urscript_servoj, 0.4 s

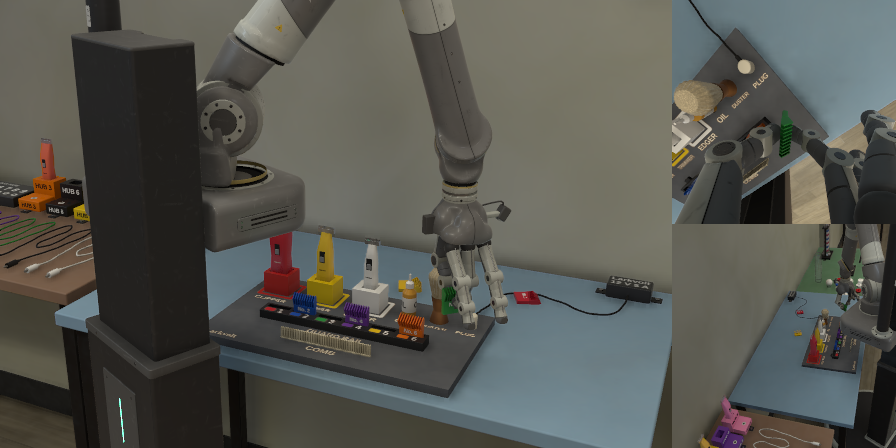R joints 37 30 1 133 -6 20 68, 370 -227 131, 0 0 -100, -33 -94 0, 5, tips 0 -15 176, 30 106 171, 0 13 178, -30 106 171. Torso joints 868. Base. Camera -647 -1113 732, 61 72 -33, 77 -64 0
servoj([0.6531, 0.5175, 0.0186, 2.3158, -0.1039, 0.3540, 1.1925])
rq_move(246)
set_thumb([0.000, -0.015, 0.176])
set_index([0.030, 0.106, 0.171])
set_middle([0.000, 0.013, 0.178])
set_ring([-0.030, 0.106, 0.171])
set_torso([0.868])
set_base([0.000, 0.000, 0.0000])

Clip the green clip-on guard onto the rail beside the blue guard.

servoj([0.6543, 0.5189, 0.0190, 2.3141, -0.1040, 0.3548, 1.1913])
rq_move(255)
set_thumb([0.000, -0.010, 0.174])
set_index([0.030, 0.106, 0.170])
set_middle([0.000, 0.005, 0.176])
set_ring([-0.030, 0.106, 0.170])
set_base([-0.067, -0.003, 0.0960])
